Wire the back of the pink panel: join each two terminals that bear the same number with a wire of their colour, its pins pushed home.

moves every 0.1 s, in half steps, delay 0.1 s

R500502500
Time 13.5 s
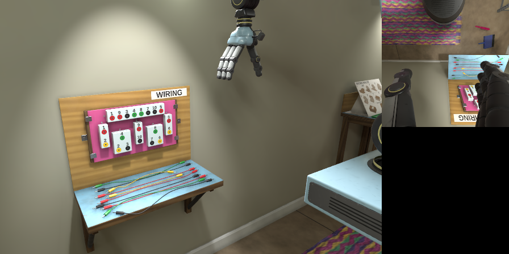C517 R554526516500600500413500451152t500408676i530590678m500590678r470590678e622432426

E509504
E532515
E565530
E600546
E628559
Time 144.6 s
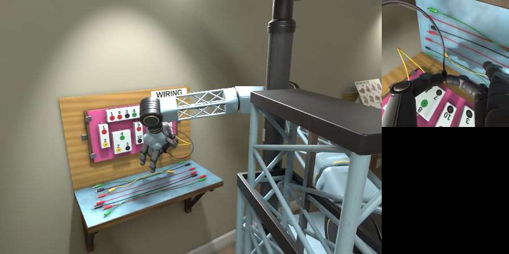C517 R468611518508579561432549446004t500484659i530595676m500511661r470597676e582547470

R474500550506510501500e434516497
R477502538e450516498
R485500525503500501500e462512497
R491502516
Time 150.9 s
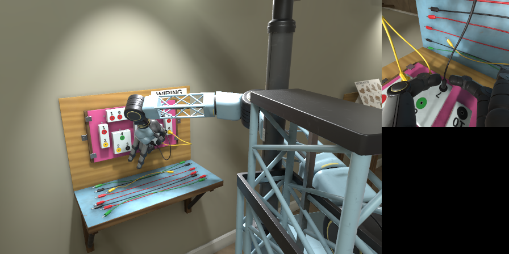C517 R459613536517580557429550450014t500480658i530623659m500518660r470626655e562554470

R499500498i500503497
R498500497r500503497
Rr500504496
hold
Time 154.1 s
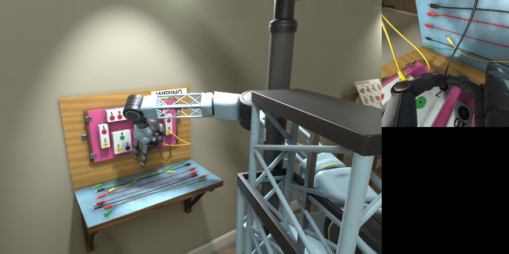C517 R457613538517580557429550451000t500486657i530603673m500510659r470599675e559555469

R502512520e481518501
R503508522
R503502522
R502498520
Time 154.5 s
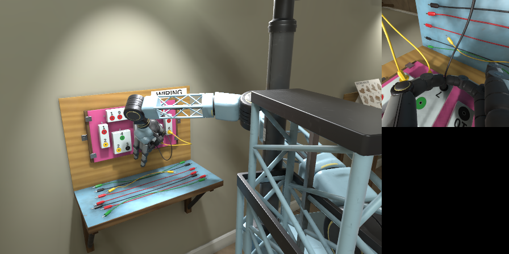C517 R458613538517580557429550450000t500486657i530603673m500510659r470599675e560555470

R497496517
R493498515
R495502511
R498506508
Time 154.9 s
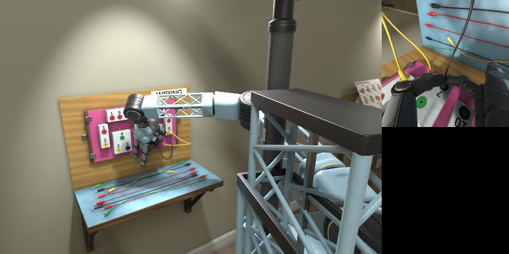C517 R458613538517581557429550450000t500487657i530603673m500511659r470599675e560555469

R498508508
hold
hold
hold
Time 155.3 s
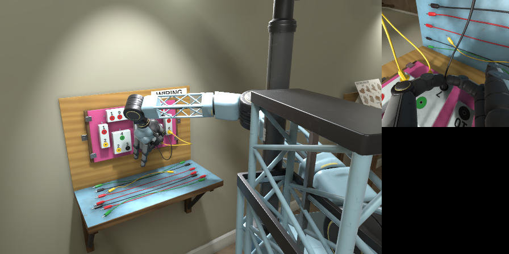C517 R458613538517580557429550450000t500487657i530603673m500510659r470599675e560555469

Rt500514492i500506496m500476485r500501499
R500506507t500507495m500486491r500509494
R502504503t500496500i500512491m500501498r500514491
R503500498t500490501i500519486m500510501r500521485
R505492487t500490501m500512501r500516489
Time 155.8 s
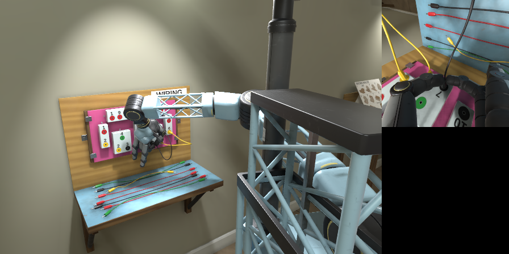C517 R458613538517580557429550450003t500485657i530608670m500511658r470609669e560555469

R507484475t500491501m500511502r500512490e492496496
R508474463t500496501i500508493m500504501r500506495e494490495
R506470452t500499500e496482491
R500468437m500499500e489476488
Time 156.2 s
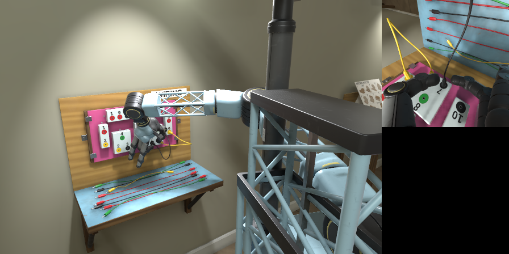C517 R459610532517580557429550450023t500476658i530622659m500522660r470624657e562553469

R496470427t500501500e484478487
R494478421500502500500e478480486
R499486413501506502500
R511492410501512504500e486456476
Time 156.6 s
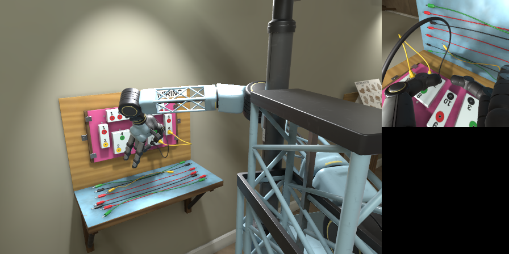C517 R457604517517580557429550451021t500477658i530623658m500521660r470625657e564547467

R529494415503518508500e497448475
R553494425505524511500e515458483
R573500437505528514500e533474495
R591504452505532514500e546480500
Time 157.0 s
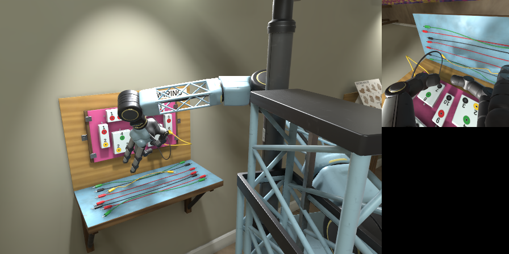C517 R464602501519579558420547463021t500477658i530623658m500521660r470625657e567538464

R600508465506534515500
R608516481506536515500e555456481
R611522492506538515500
R609526500506538515500
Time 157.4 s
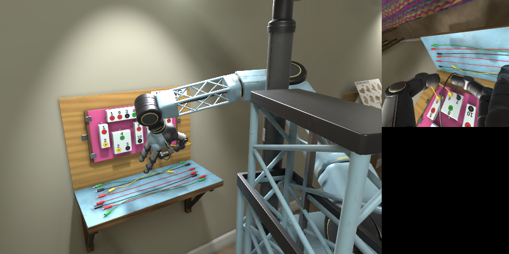C517 R484604494524578557409539485021t500477658i530623658m500521660r470625657e582531462

R605530508506536515500e555494499
R598534515507536514500e551504504
R591534515507534514500e545510505
R581538519507534514500e539512504
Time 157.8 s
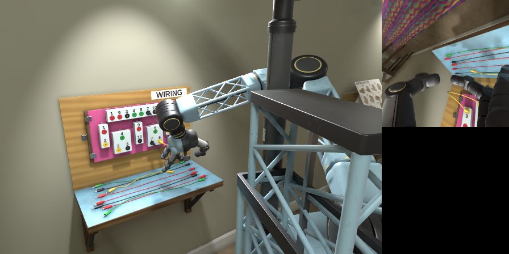C517 R504610496529578555405528510021t500477658i530623658m500521660r470625657e597527460

R575536521507536517500e532514505
R565538521509536516500e525516507
R558538521509534516500e517518510
R548540520507534514500e508520512
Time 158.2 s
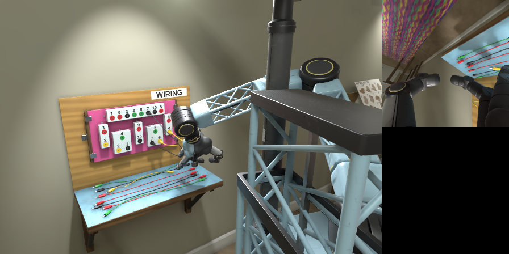C517 R519618499533578552408516535021t500477658i530623658m500521660r470626656e608529461

R542540522507534514500e502524513
R532540522507534514500r500497503e496526515
R524538520509534516500e490526517
R514538520509534516500e484528519
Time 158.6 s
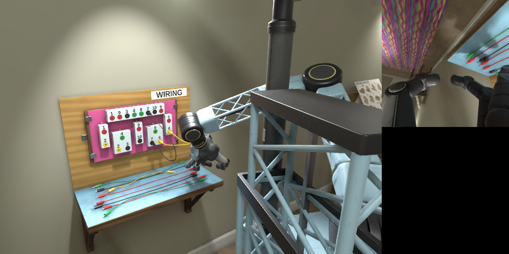C517 R526625504537579548418504557021t500477658i530623658m500521660r470625657e612534463

R508538519509534516500e479530519
R501536519509532516500e475532520
R497534517507530514500
R495530513506526513500
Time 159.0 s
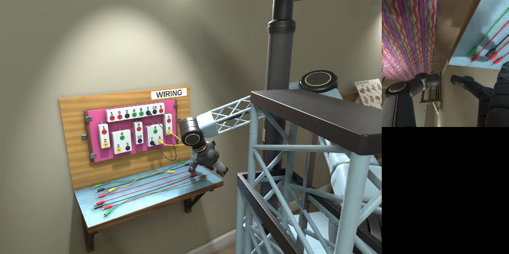C517 R527633508539581544434492575021t500477658i530623658m500521660r470625657e612539466

R495524511505522511500
R495516506506514508500
R496510505503508505500
hold
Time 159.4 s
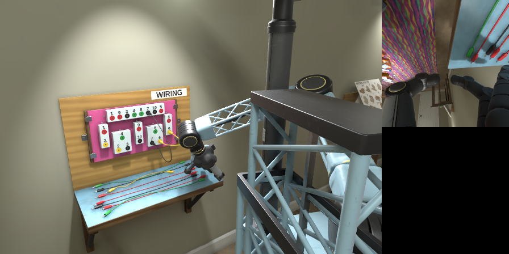C517 R526637510540582541446485583021t500477658i530623658m500521660r470625657e609543468

hold
hold
hold
hold
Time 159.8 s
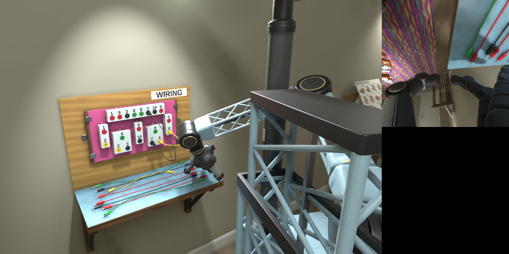C517 R526637510540582541447484583021t500477658i530623658m500521660r470625657e609543468

R500502500
R495508506
R487514514e470520513
R476524529e456530518
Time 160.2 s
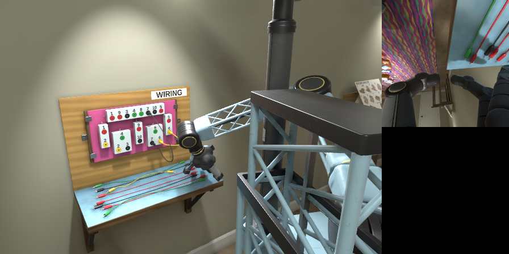C517 R525638511540582541446484583021t500477658i530623658m500521660r470625657e609544468

R466532538e446536520
R457536544e436538520
R457532544e439536518
R466530535
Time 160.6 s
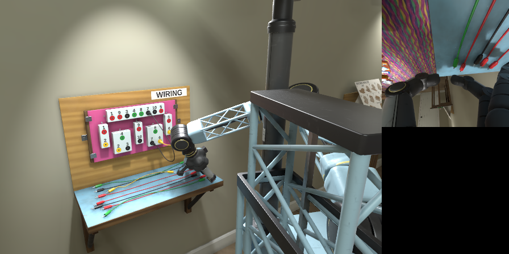C517 R517644518540582541447485583021t500477658i530623658m500521660r470625657e601550472

R475526524
R489524512
R496524505
R501520502
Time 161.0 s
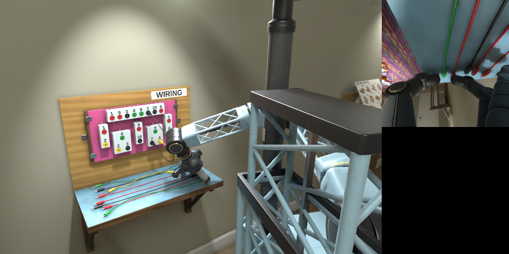C517 R513649523541582541447485583021t500477658i530623658m500521660r470625657e595555474

R500514500
hold
hold
hold
Rt500502501m500496500
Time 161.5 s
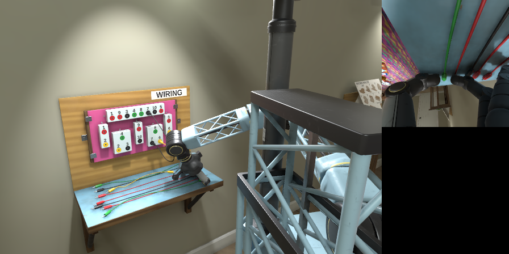C517 R513651523540582541446485583021t500477657i530623658m500521660r470625657e594556474

Rt500504501m500495500
Rm500495500
Rt500503501m500495500
Rt500503501m500495500
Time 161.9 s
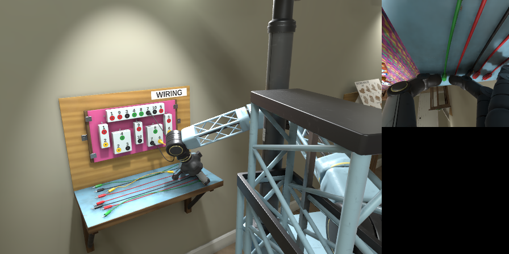C517 R513651523540582541446485583012t500481657i530623658m500517660r470625657e594556474

Rt500503501m500495500
Rt500503500m500495500
Rt500504500m500495500
Rt500499500m500499499
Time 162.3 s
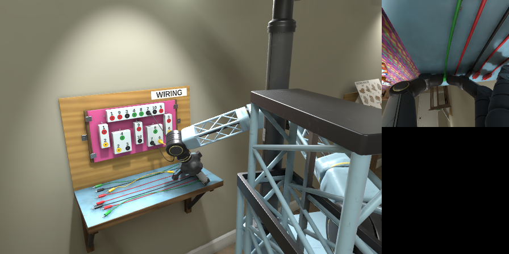C517 R513651523540582541446485583005t500483658i530623658m500512661r470625657e594556474

Rt500505497i500499501m500490494r500498502
Rt500510493i500496504m500482487r500495505
Rt500515491i500492507m500476483r500491507
Ri500491507r500492507
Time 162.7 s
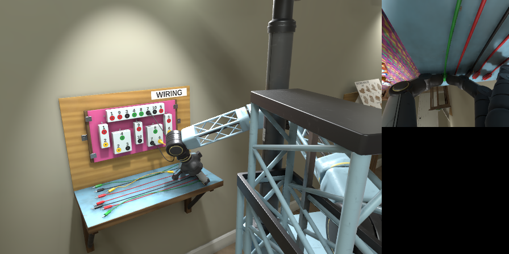C517 R513651523540582541446485583004t500483657i530621660m500511660r470621660e594556474

Rt500515491i500492506m500475483r500492506
Rt500516491i500492506r500492506
Ri500492506r500492505
R503502501t500516490m500474482r500492505
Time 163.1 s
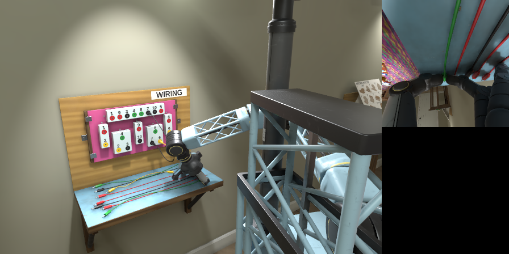C517 R513651523540582541446484583004t500484658i530615665m500511661r470611668e594556474

R503500501t500516490r500493504
R505492497m500474482r500493504
R508482490e492496498
R513474477t500517490r500495502e499488496
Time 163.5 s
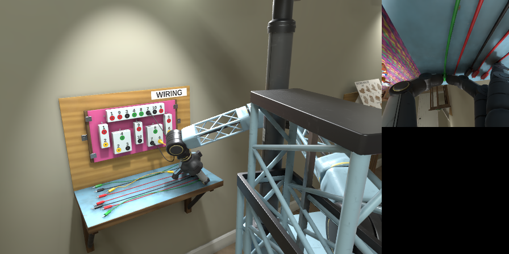C517 R513650523540582542446484583004t500484658i530610669m500511661r470602673e595555474

R518472463t500514492i500498501m500478486r500496502e507480493
R525472449t500510494i500497502m500483490r500494503e510472490
R528476439t500508495i500499501m500486492r500495502e512472489
R526482443t500510494i500499501m500484490r500497501e510476490
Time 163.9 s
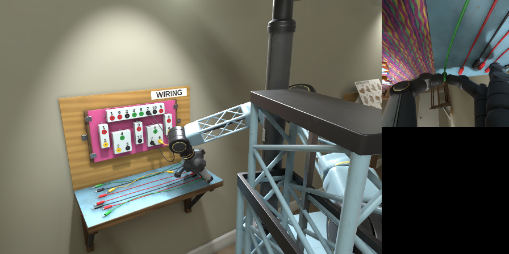C517 R516644515540582542446484583004t500484659i530607671m500511661r470596676e599551472

R519488458t500511493i500500499m500481488
R513494477t500513492i500501499m500479486
R508498490t500514491i500501499m500477484
Rt500511493i500495503m500481488r500498501
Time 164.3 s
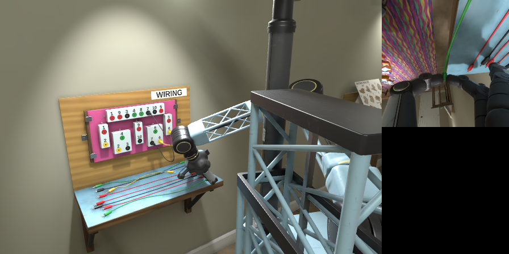C517 R520641507540582542446484583004t500484659i530606671m500511661r470594677e603547470

Rt500508495m500486492
Rr500499500
R502500499499500498500i500498501
R501496497498496497500r500501499
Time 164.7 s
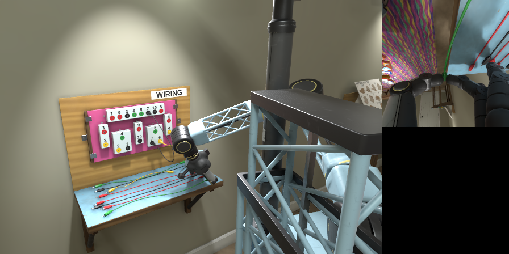C517 R520641507540582541446485583004t500484658i530601674m500511661r470593677e603547470

R498486494498490494500
R499476488498486489500
R497466485497480485500e473478492
R496458483495474482500e468464486
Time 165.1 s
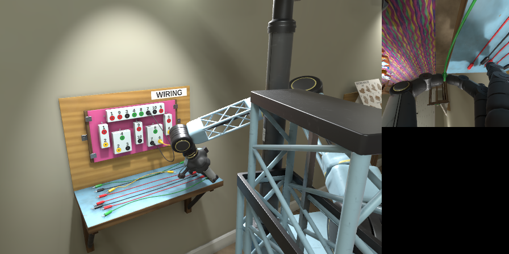C517 R519637505542580543440489579004t500484658i530601674m500511661r470593676e602544469

R496452481492470478500e455436470
R494448477493470476500t500510494i500499500m500484490r500501500e452430465
R490448478493470476500t500511493m500481488
R489452481493468476500t500513492i500499500m500479486
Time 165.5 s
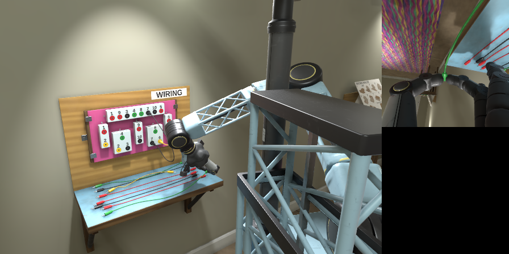C517 R518627501544576548424503565004t500484658i530600674m500511661r470594676e598533464

R488454482493468476500t500514491i500497501m500477484e460454474
R485454481493468476500t500516490m500475482e451440461
R480456482493470476500i500496501m500474481e452448462
R479458483494470477500i500497501e460468474
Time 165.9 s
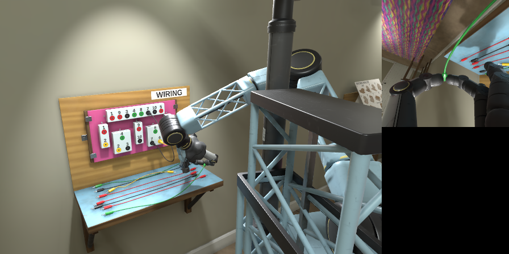C517 R515617498545571555413520545004t500484659i530597675m500511661r470595676e592522457

R475462485492468478500
R472464488493468476500
R467466491493468476500
R462470494493468476500
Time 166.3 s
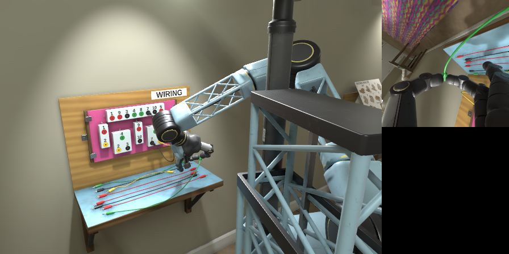C517 R509609495543566561410537524004t500484659i530594676m500511661r470595676e588516452

R457474498494468477500e456500496
R453478503494468477500e454506500
R449482511494468477500e451510502
R446484520493468476500e448512502
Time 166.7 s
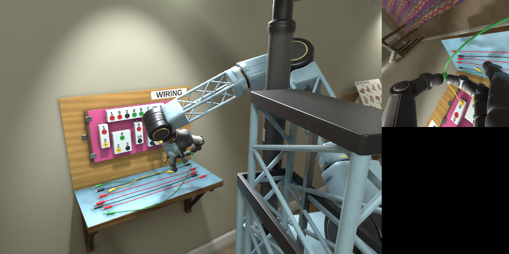C517 R500604495539563567415552501004t500484659i530594676m500511661r470595676e582514451

R442486528494468477500e447516505
R442488540494468477500e451518507
R446488552494468477500e455520509
R445490562494466477500e458524510
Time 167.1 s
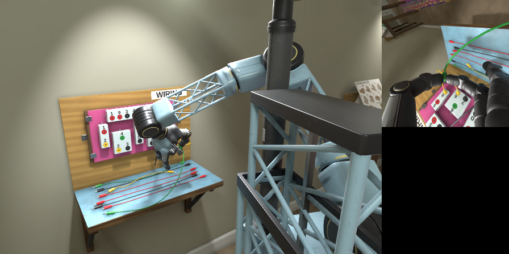C517 R487601502534560572427565480004t500484659i530594676m500511661r470595676e575516451

R448490572494468477500e459526511
R448488580496470481500e459528511
R451490580497476485500e459532514
R456494577496480488500e459536514
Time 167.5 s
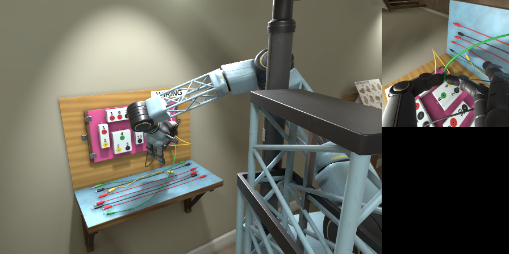C517 R476598517528559576444574463004t500484659i530594676m500511661r470595676e569520453

R460496566497486492500e457534512
R470498552501492497500e461530510
R479500536
R489500522
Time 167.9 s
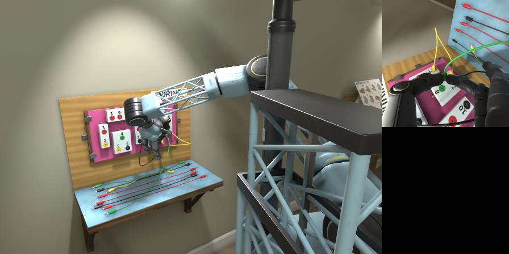C517 R468597530525559577451576458004t500484659i530594676m500511661r470595676e563526456

R495502511m500475483r500499500
R501500504t500512493i500497501m500480488r500497501
Rt500509495i500496502m500485492r500496502
R503500501500498500500i500498501r500499501
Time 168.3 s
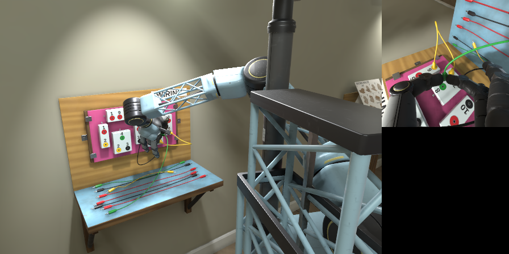C517 R467597532525558577451576458004t500484659i530593677m500511661r470593677e562527456

Ri500501500r500501500
Rr500502499
hold
hold
R496500505
